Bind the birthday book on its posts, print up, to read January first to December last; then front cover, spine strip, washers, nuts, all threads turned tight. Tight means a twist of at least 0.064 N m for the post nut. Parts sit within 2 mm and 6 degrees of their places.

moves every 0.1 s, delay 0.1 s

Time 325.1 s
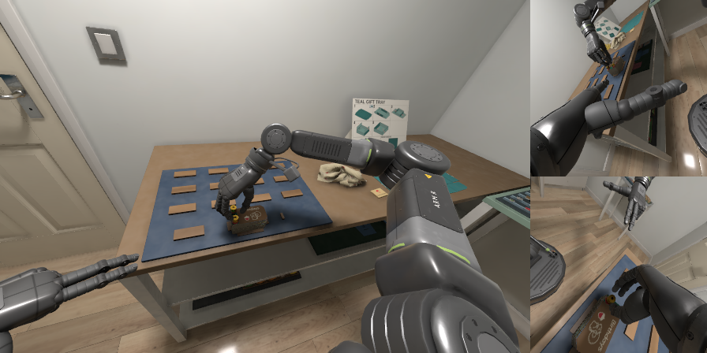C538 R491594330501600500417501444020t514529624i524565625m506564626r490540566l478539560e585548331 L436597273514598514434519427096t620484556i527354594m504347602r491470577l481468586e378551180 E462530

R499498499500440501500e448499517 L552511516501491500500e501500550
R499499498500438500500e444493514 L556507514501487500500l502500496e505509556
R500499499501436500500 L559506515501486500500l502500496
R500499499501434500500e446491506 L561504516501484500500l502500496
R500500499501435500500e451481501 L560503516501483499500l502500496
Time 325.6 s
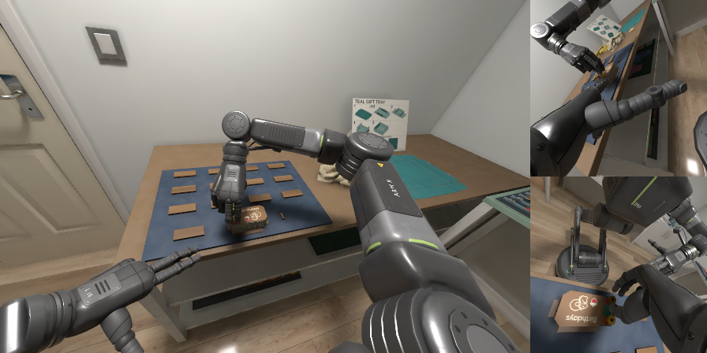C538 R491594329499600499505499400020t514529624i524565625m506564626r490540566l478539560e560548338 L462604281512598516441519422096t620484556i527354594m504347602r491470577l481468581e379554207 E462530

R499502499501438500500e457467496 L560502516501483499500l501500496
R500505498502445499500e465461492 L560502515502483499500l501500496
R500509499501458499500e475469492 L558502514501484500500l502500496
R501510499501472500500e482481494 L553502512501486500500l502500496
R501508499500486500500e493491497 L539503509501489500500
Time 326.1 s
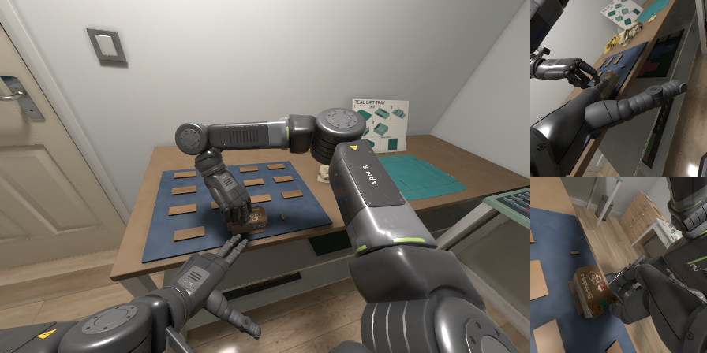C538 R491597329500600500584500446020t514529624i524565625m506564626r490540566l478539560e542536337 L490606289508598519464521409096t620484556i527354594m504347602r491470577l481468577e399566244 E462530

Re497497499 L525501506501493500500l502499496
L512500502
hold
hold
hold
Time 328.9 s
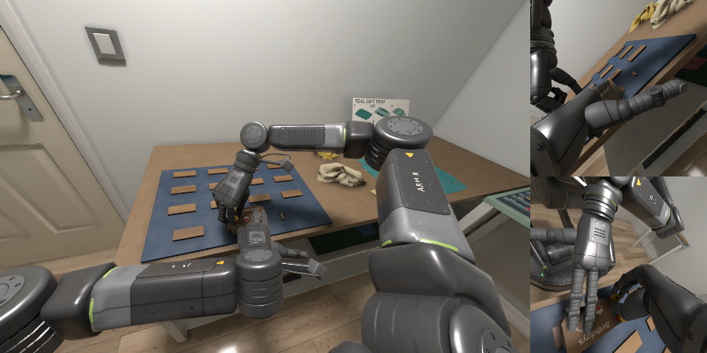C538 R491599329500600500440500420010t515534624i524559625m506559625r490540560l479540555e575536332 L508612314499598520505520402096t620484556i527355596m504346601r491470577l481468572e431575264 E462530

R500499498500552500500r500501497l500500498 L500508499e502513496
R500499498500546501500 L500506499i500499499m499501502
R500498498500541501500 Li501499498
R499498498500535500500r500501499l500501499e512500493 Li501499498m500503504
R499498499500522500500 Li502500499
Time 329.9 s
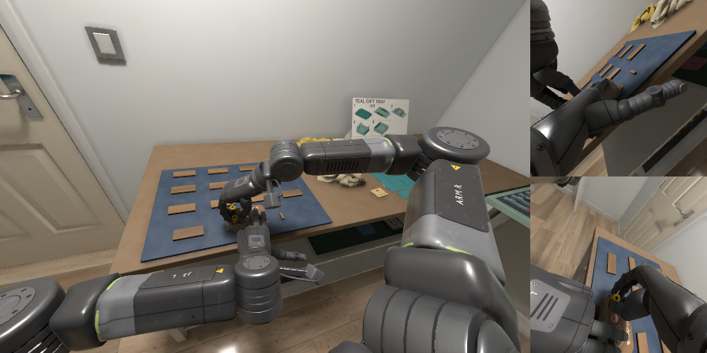C538 R491599329499600500400500510010t515534624i524559625m506559626r490542556l478542551e591537324 L508615314499597523505523403096t620484556i528353593m504341595r491470577l481468572e432580263 E462530

Rt500505498i499498499m500497498 Li498500500
Rt499500500i500499500m500499500 L500503498
R500496499500495500500t500499500i500501500m500501500 Li498499498
R500491499500486500500t500499500i500502500m500502500e500509502 L499504498
R500488499500474499500t500498500i500503500m500503500e496514506 Li499499498
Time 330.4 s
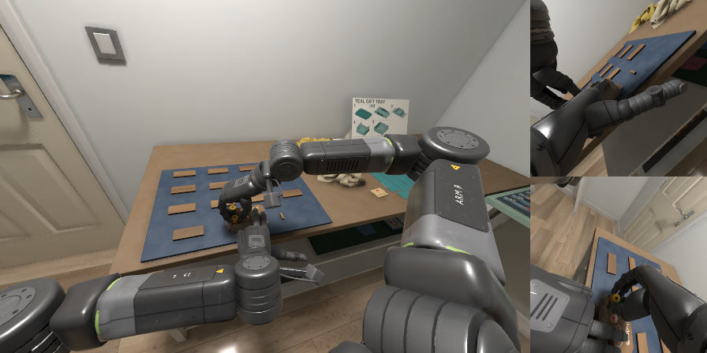C538 R491598329500600500400500508012t514532625i524560625m506560626r489542556l478542551e591537324 L508615314499597523505523403096t620484556i527353592m504341595r491470577l481468572e432580263 E462530

R500489499500462499500t500497500i500503500m500503500e491519511 Lm501504505
R500493499500454500500i500503500m500504500r500499504l501499503e481518515 L500503499i500499498e501502500
R499495499500446500500l500499503 Li501499498m501503505e502500500
R499497499500441501500r500498507l501498506 Lm501503504
R498500499500440501500i500501500 Li502499498m501504505
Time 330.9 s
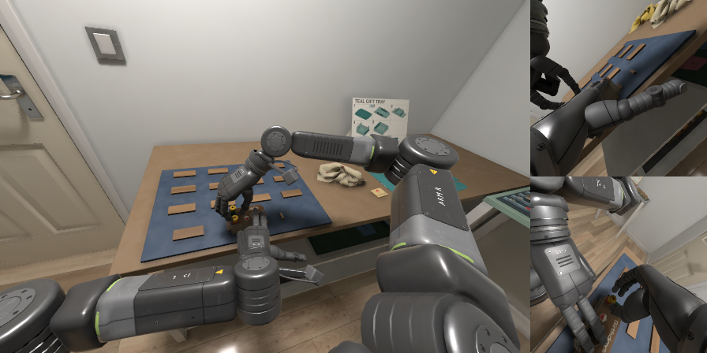C538 R491595329501600500420501440020t514529625i524564625m506565626r490541559l478541553e580543331 L508616315499597523505523403096t620484556i527352591m504340594r491470577l481468572e431581263 E462530

R499505499499444501500r500500504l500500503 Lm501504505
R499510500497455501500r500500502l500500502 Lm500504505
R500514500494468502500r500500502 Lm499503505
R500511500494482501500r500500502
Rl501500501e491501502 Li500499498m498504505
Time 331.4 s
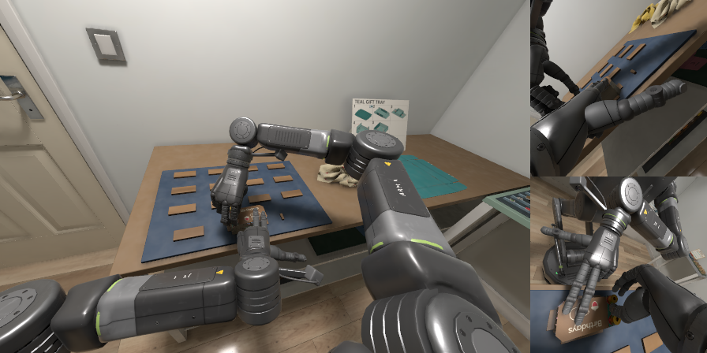C538 R490598329499600496479496402021t514529625i524565625m506565626r490540564l478540558e565547337 L508616315499597523505523403096t620484556i528352591m505340593r491470577l481468572e432581263 E462530

Li499498498m497504505
Rl501500501
hold
Rt501506500i500495500m500494500 Li500503504m499504505
Lm500503505
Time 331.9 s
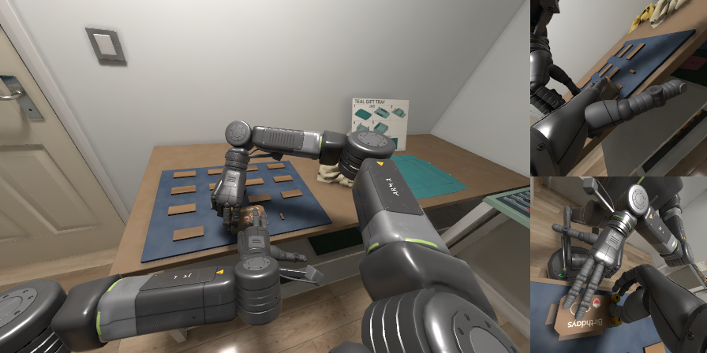C538 R490600329499600493486493401021t514529625i524565625m506565626r490541566l479539559e563547337 L508616314499597523504523403096t620484556i527350589m503340593r491470577l481468572e432581263 E462530

Ri500495500m500494500 Lm501503505
Rt500500499i500495500m500494500 Li501503505m502503505
Rt500504499i500499500m500498499 Lm503503505
Rt501511496i499496498m500496497r500500499l500500499
Rt502519494i498494497m500494496r500500497l500500497
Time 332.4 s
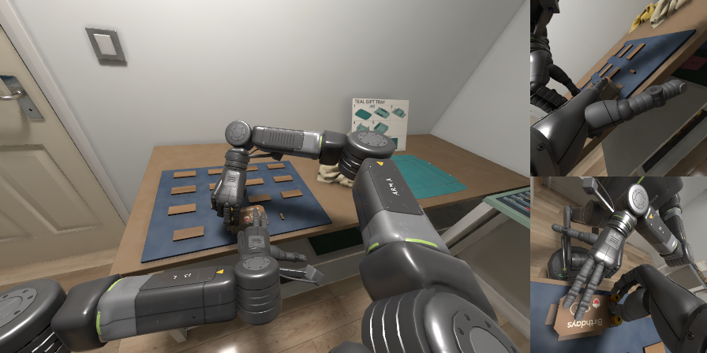C538 R490600329499600493486493401012t515532625i524559626m506558626r490541566l479539559e563547337 L508616315499597523505523403096t620484556i528352591m505340593r491470577l481468572e432581263 E462530

Rt502521493i498492497m500492496 Lm502503505
R500498499500509500500t502519494i498491497r500500497 Li499503504m501503505
R501498499500528500500r500500497l501501498 Lm500503505
R501498499501545500500l501501498e547501487 Li498503504m499503505
R502499498501554500500r500500497l501501498 Li497503504m498503505
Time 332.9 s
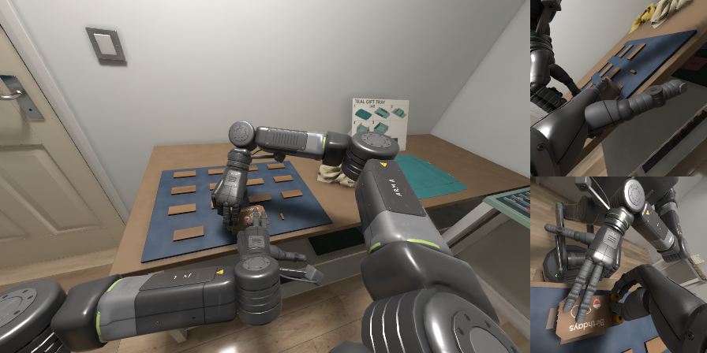C538 R491600329499600493472493404009t515535624i524560625m507558625r490540562l479540556e567547336 L508616315499597523505523403096t620484556i528352591m505340594r491470577l481468572e432581263 E462530

R501499498500555500500r500501497l500500498
R501499498500556501500e549499477 Li498503504
R500498498500553501500r500501497l500500498 Li499503504
R500498497500548501500 Li501503505m501503505
R500499497500543501500 Li502503505m502503505
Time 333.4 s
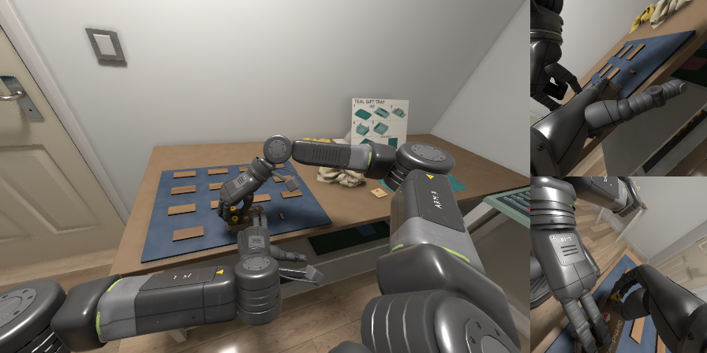C538 R491600329494600498405494469009t514535624i524560625m507558625r490541558l478540553e592547326 L508616315499597523504523403096t620484556i526352591m503340594r491470577l481468572e431581263 E462530

R500499497500541500500r500501499l500501499 Li503503505m503503505
R499499497500540500500 Li503502502m503503505
R499499498500538500500t506517494m499490496r500501499l500501499 Li502501502
R499498499500527500500 Li501499498
Rt509518494 Li500499498m500503505
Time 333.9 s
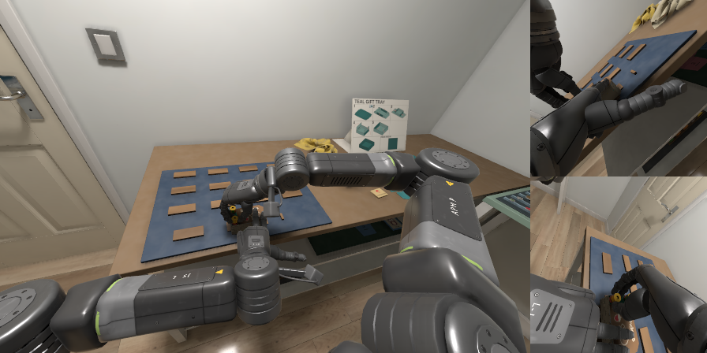C538 R491600329493600502404493527009t511535624i524559625m507559626r490542556l478542551e595547324 L508616315499597523505523403096t620484556i529353592m506341594r491470577l481468572e431581263 E462530

Li498500501m499503505
Li497503504m498503505
Li496503504m498503505
Rt504511497i499494498m500496498 Li497502503
Rt500502500i500499500m500499500 Li499499499m499503505
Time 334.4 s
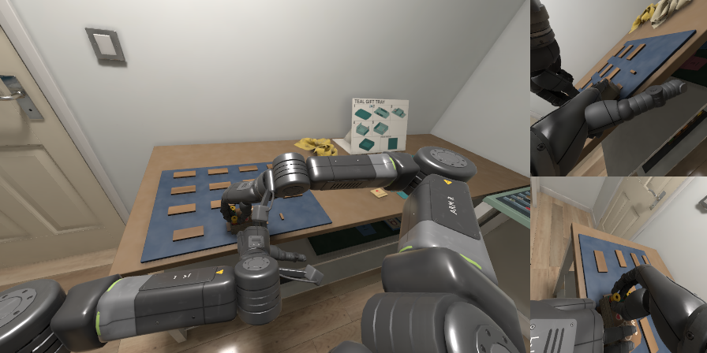C538 R491599329494600502408493538008t513535624i524559625m506557625r490543556l478542551e594547324 L508616315499597523505523403096t620484556i526353592m504340594r491470577l481468572e431581263 E462530

Rt500499500i500501500m500501500 Li500499498m501503505
Rt500499500i500501500m500501500 Li502499498m502503505
Rt500498499i499502499m500502499 Li503499499m503503505
Rt500498500i500502500m500502500 Li504499498m504503505
Rt501495500i500505500m500506500r500499502l500499502
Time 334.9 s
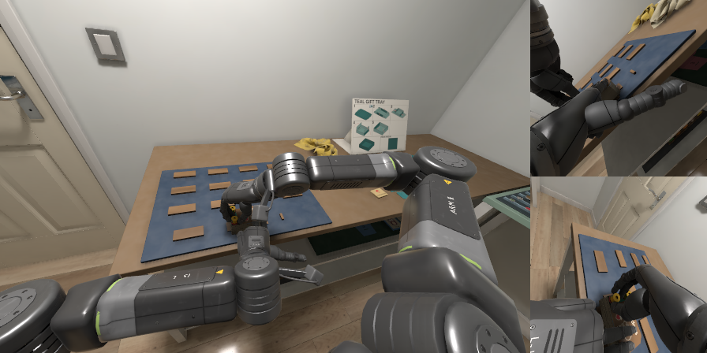C538 R491599329494600502408493538013t513532624i524561625m506560625r490543556l478542551e594547324 L508616315499597523505523403096t620484556i528351590m505340594r491470577l481468572e431581263 E462530

Rt502496500i500504500r500499504l500499503 Li502502503
Rt502498500i500502500r500497505l501498506 Li499503505m501503505
Rm500501500r500499506l500499504 Li497503505m499503505
R500500499500495500500l500500503 L500502498i496503504m498503505
R500500499500481500500r500501503l500500502 Li496502504m497503505
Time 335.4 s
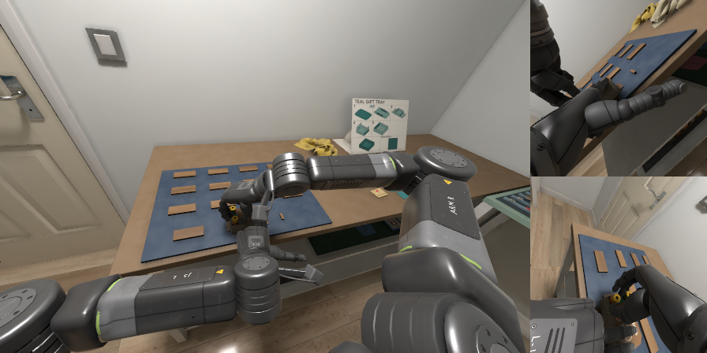C538 R491599329494600502407493537021t514529624i524565625m506565625r490540562l478540556e595547324 L508616315499597523505523403096t620484556i529352591m505340593r491470577l481468572e432581263 E462530

R500499500500468500500r500500502 Li496503504m497503505
R499498500500461501500r500500502
R499498500501460501500l501500501 Li498501502m500503505
R499499500501458501500 Li500499499m502503505
R499499500500454500500 Li501499498m504503505
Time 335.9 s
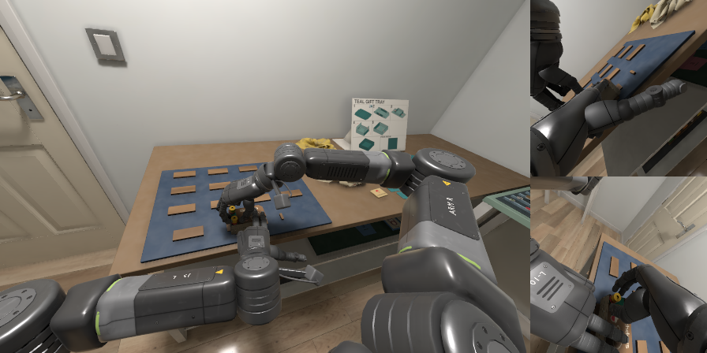C538 R491600329493600499401493492021t514529624i524565625m506565625r490540565l478540558e594548324 L508616315499597523504523403096t620484556i526353592m502340594r491470577l481468572e431581263 E462530

R498499500500451500500l500499501 Li502499498m504503505
R498498499500464501500 Li503499499m504503505
R499498499500482501500 Li503499498
Lm501503505
Li499502504m499503505
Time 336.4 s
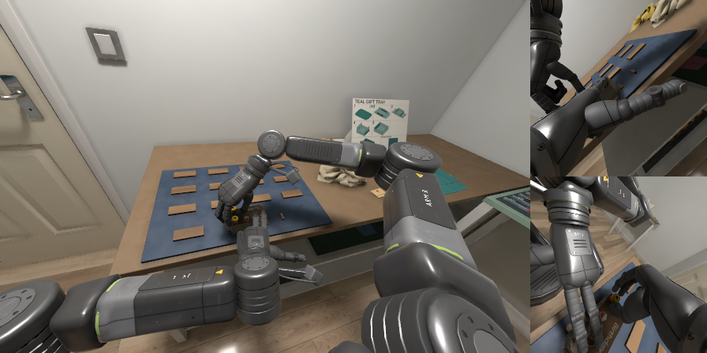C538 R490599329494600495423492437021t514529624i524565625m506565625r490540566l479539559e584549330 L508616314499597523505523403096t620484556i529351589m506340593r491470577l481468572e432581263 E462530

Li498503505m497503505
Rt501504500i500496500m500495500 Li497503505m496503505
Rt501505500i500495500 Li496503504m496503505
Ri500495500m500495500 Li496502504
Rt500504500i500495500m500495500 Li497503504m498503505
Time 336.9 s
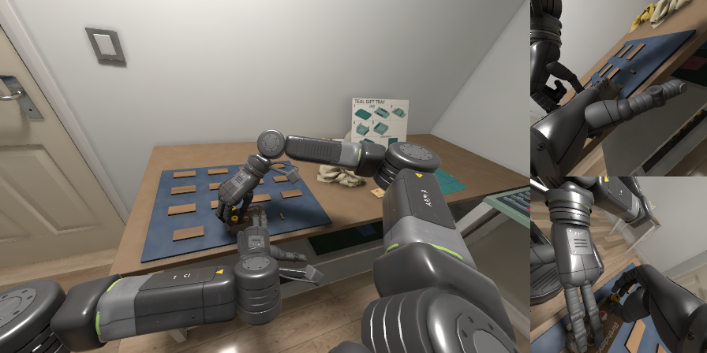C538 R490599329494600495423493436015t515532624i524562625m506562626r490540566l479539559e584549331 L508616315499597523504523403096t620484556i527352591m503340593r491470577l481468572e431581263 E462530

Rt500499500i500495500m500499500 Lm500503505
Rt500506498i499497499m500497498 Li500502502m502503505
Rt501515495i498494497m500493496r500500497l501501498 Li501499499m504503505
Rt502519494i498493497m500492496 Li503499498m504503505
R500499499500507500500t502515495i498494498m500493497l501500497 Li503499498m504503505
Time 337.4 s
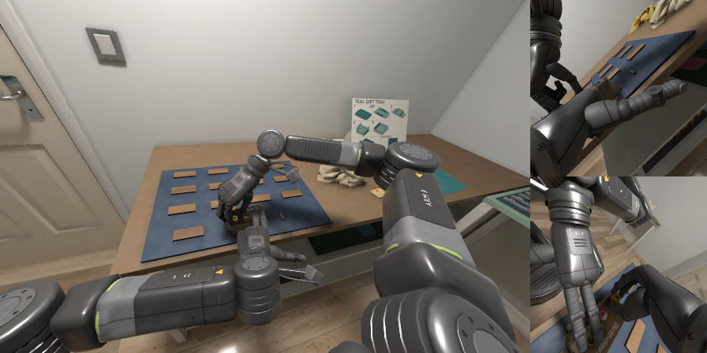C538 R490599329494600495423493436010t515534624i524559625m506559625r490540565l479539559e584549331 L508616315499597523504523403096t620484556i527352592m504340594r491470577l481468572e431581263 E462530

R501499498500525499500t502515495i498493497r500500497l500500498 Li502499498
R501500497500541499500i498492497l500500498 Lm502503505
R501500497500546500500t503515495m500492497r500500497l500500498 Li499499498m500503505
R500499498501545500500 Li498498498m499503505
R500499499500542500500t505515495i499494498m499490496r500500497l500501498 Li496498498m497503505
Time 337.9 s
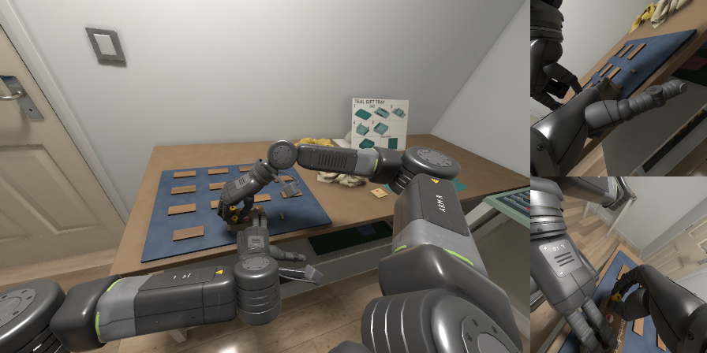C538 R491600329494600498404494474009t513535624i523558625m506561625r490540561l479540555e592549326 L508616315499597523505523403096t620484556i529352591m506340593r491470577l481468572e431581263 E462530

R499499499500542500500t506517494i499493498m499488495l500501498 Lm497503505
R499499499500537501500t506514495i499495498m499489495r500501497l500501498 Li498502503m496503505
R499499499500523501500i498494498l500501498 Li501502503
Li504502503
R500499500500502500500t505516495m499489495r499501499 Lm498503505
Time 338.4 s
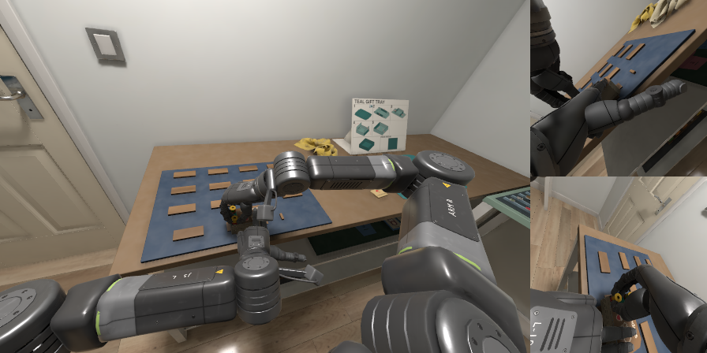C538 R491600329493600502406493533008t514535624i524557624m506561626r491541557l478541552e595549324 L508616315499597523504523403096t620484556i525351590m504340593r491470577l481468572e431581263 E462530

Rt505518494i499493498m499488495l500501499 Lm499503505
Rt505520492i499492497m499487493r499502499 Li503502503m500503505
Ri498492497m500486493 Li502503504m501503505
Li501503504
R499499500t502510497i499496499m500493497 Li499503505m501503505
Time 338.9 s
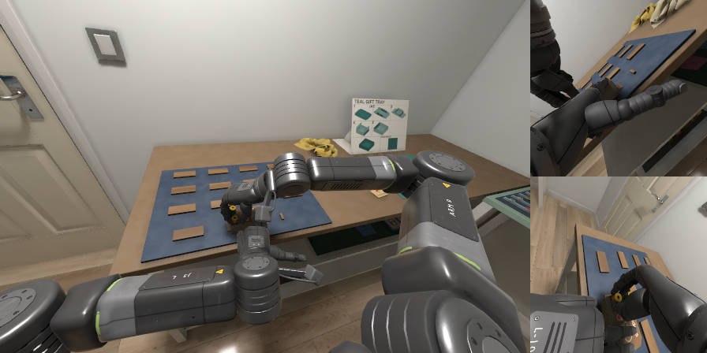C538 R491600329493600502406493534008t515536623i524557625m506560626r490543556l478542551e595549324 L508616315499597523505523403096t620484556i529352591m504340593r491470577l481468572e431581263 E462530

Rt499500500i501500500m499500500r500499500 Li498503504
Rt500499500i500501500m499501500 Li496503504
Rt500499500i500502500m499502500 Li496501501m500503505
Rt501499500i500502500m500502500 Li497498498
Rt500498500i500502500m500503500
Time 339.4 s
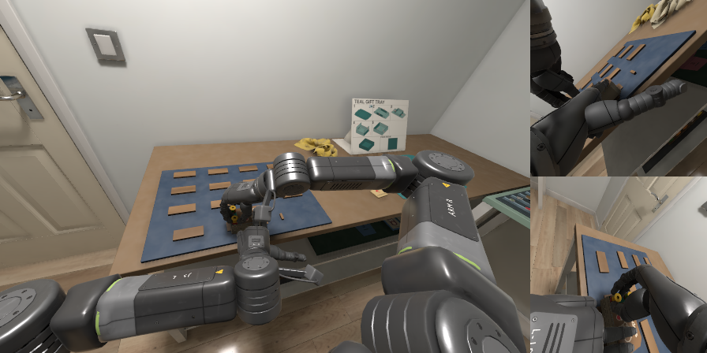C538 R491600329493600502406493534012t514533624i525559625m506562626r490542556l478542551e595549324 L508616315499597523505523403096t620484556i527353592m504341595r491470577l481468572e431581263 E462530

Rt500497500i500503500m500503500
Li500499498m502503505
Ri500502500r500499502l500499501 Li502499498
Ri499502500r500499506l501498505 Li503499499
R500499499500492499500t501499500m501500499r500499505l500499503 Li504499498m502503505
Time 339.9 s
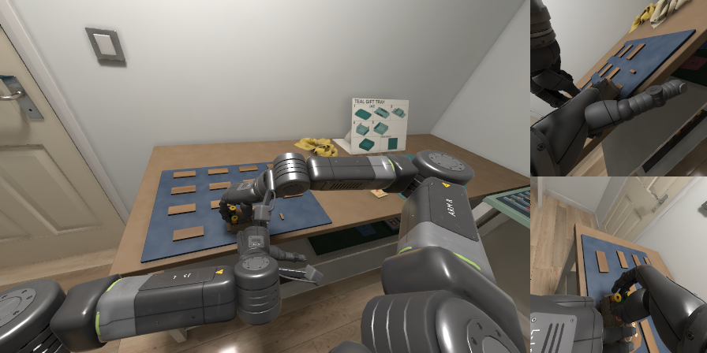C538 R491600329493600502406493534019t514530624i525563625m505565626r490542556l478542551e595549324 L508616315499597523505523403096t620484556i526351590m504340593r491470577l481468572e431581263 E462530

R500499499500478499500l501498506e502498499 Li503499499m501503505
R500499500500466500500r500500502 Li500502504m500503505
R500498501500460501500i500501500r500500502 Li498503505m499503505
R499498501500458501500r500500502l500500502 Li497503504m498503505
R499498500500455501500r500500502 Li496503504
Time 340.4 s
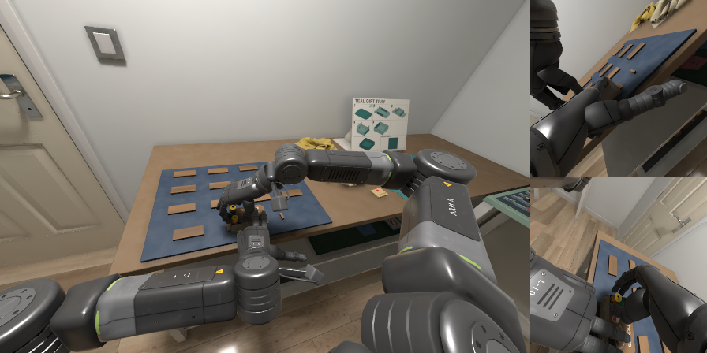C538 R491599329494600499400494498020t515530624i524564625m506565625r490541562l479539558e595548324 L508615314499597523505523403096t620484556i529351590m505340593r491470577l481468572e432581263 E462530

R499499499500452500500r500500502 Li496502504
R499499499500457501500r500500502 Li497500500m500503505
R499498499500474501500 Li498499499
Rr500500501 Li499502503m502503505
Li500503505m503503505
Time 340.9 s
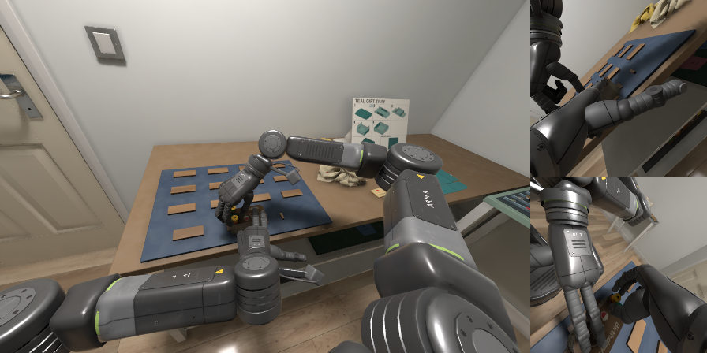C538 R491599329494600495423493437020t515530624i524565625m506565625r490541565l478539559e584549330 L508615314499597523504523403096t620484556i526351590m503340593r491470577l481468572e432580263 E462530

Li502503505
Ri500499500m500499500 Li503503505
Rt500503500i500496500m500496500 Li504503504
Li503502503m501503505
Rt500503500i500496500m500496500 Li502503504m499503505
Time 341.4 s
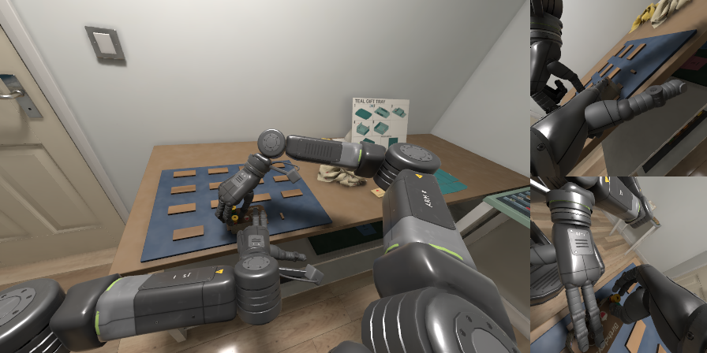C538 R491599329494600495423493436019t515530624i524564625m506564625r490541566l478539559e584549330 L508615314499597523505523403096t620484556i528352591m506340594r491470577l481468572e432580263 E462530

Rt500503500i500496500m500496500 Li500503504m498503505
Rt500498500i500496500m500496500 Li499503504m496503505
Ri500495500m500498500 Li498503504m496503505
Rt500506499i499498499m500498499 Li497503504
Rt501515496i498494497m499494497r500500498l501500498
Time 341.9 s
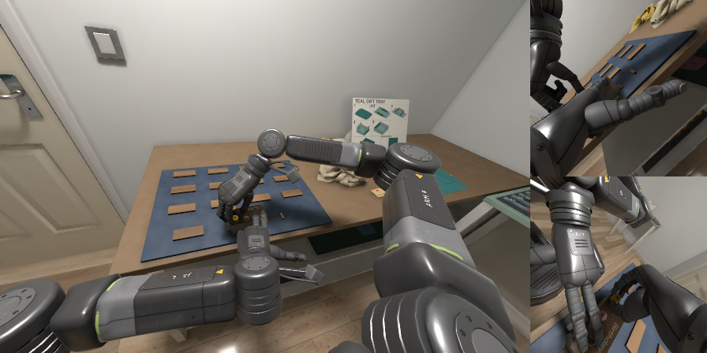C538 R491599329494600495423493436013t515531624i524559626m506560625r490541566l478539559e584549330 L508615314499597523505523403096t620484556i527352591m504340594r491470577l481468572e432580263 E462530

Rt502523492i498491496m499491495r500500497
R500499499500501500500i498490496m499490495l501501497 Li500503505m499503505
R500500499500516500500i498489496m500490495r500500497 Li502503505m501503505
R500500498500534499500r500500497l501500498 Li503503505m502503505
R501499498501545499500l500500498 Li504502503m503503505
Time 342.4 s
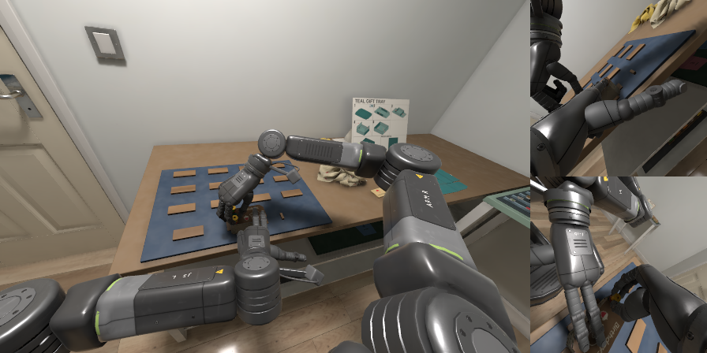C538 R491599329494600496420493441008t515535623i524558625m506559624r490541562l479540556e585549330 L508615314499597523504523403096t620484556i526352591m503340594r491470577l481468572e432580263 E462530

R500499498501546500500r500500497l500500498 Li503502502m503503505
R500499498500544501500 Li502500500
R499499499500542501500t506519493m499488495r500501497l500501498 Li501501501
R499500500500541500500 Li499503505m499503505
R499499501500531500500t508519493i498493497m499486494r500501498l500501498 Li497503504m498503504
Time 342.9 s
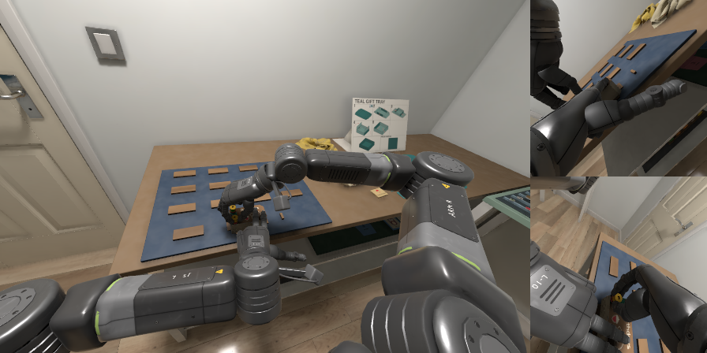C538 R491599328493600500401493508008t511536623i523555624m506561625r490541559l479540553e596550324 L508615315499597523505523403096t620484556i529352591m506340594r491470577l481468572e431581263 E462530

Li496503504m496503505
Ri499496498m500484493r500501499l500501499e499496500 Li496503504m496504505
Rt499515494 Lm497504505
Lm498503504
Rt495513495i499496499m499483492r499501499 Li499503505m499501502
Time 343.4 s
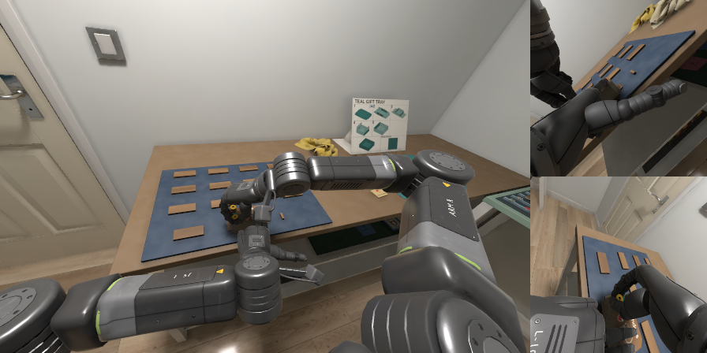C538 R490599328493600502406493534002t520540622i523553623m506561625r490542557l478542551e595549324 L508615315499597523504523403096t620484556i526352591m503341595r491470577l481468572e432580263 E462530

Rt496511496i499497499m499486494 Li501503504m501500500
Rt499504499i500499500m499495498r500501500 Li502503504m502500500
Rt501500500i500501500m500501500r501499500 Li503501501m503501502
Rt500499500i500501500 Li504499498
Ri500502500m500502500 Lm502502503
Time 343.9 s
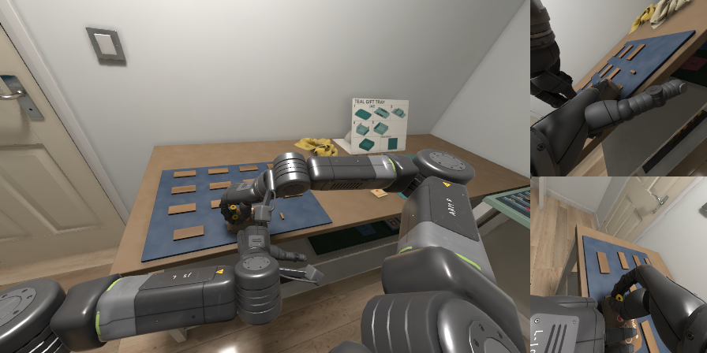C538 R491599328493600502406493534005t521538623i523554624m506562626r490543556l478542551e595549324 L508615315499597523504523403096t620484556i527353592m505340594r491470577l481468572e432581263 E462530

Rt499498499i500501499m500502500 Li502499498m501503505
Rt499498499i500502499m500503500 Li500499498m499503505
Ri499501499m500502500 Li498498498m498503505
Rt499499500 Li497498498m497503505
R499494500499496496500 Li496499498m496503505
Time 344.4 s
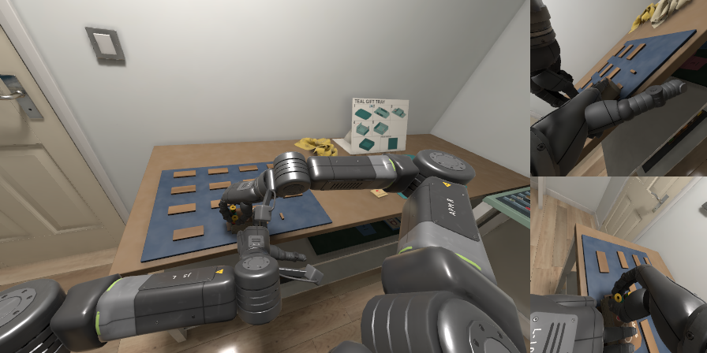C538 R491599329493600502406493534012t521535622i524559624m507566626r491542556l478542551e595549324 L508616315499597523505523403096t620484556i528351590m505340593r491470577l481468572e432581263 E462530

R499489500498490493500t499500500i499498499 Li498502503
R498487501499481494500 Li500501502m498503505
R498489502500473497500i500497499 Li502500501m500503505
R498493505500468499500t499499501i501501501m500499500r500499502l500499501 Li504501501m501503505
R497495508500466500500t497497501i501504502r500499504l501498505 Li504502502m502503505
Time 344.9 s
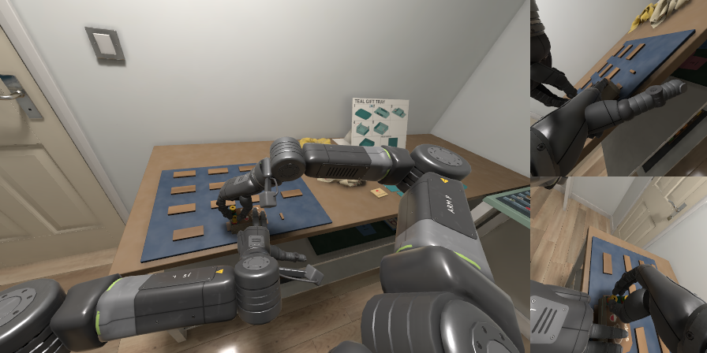C538 R490595329500600500400500508012t520534622i523558623m507566626r491542556l478542551e592547326 L508616314499597523504523403096t620484556i526351590m503340593r491470577l481468572e432581263 E462530

R495498513500466500500t496496502i501506502r499499507l500499503 Lm503503505
R494498518500466500500l501498504 Li502500499
R494498517500466500500t498497501i500503501r499500504l501498503e475498513 Li501499498m502503505
R496498513500467500500r500500502 Li499498498m500503505
R497500507500468501500t499499500r500500502l500500502 Li498498498m499503505
